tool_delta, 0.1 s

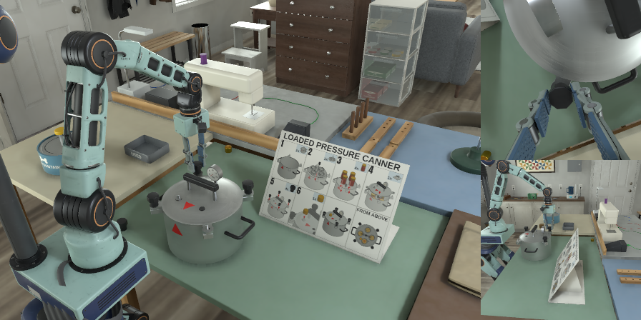R -171 735 1170, 0 100 0, -72 0 -69, 34. Base. Camera 1692, -2 53 85, 100 4 0

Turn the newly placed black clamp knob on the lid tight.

R498500500500499553490 B500500500
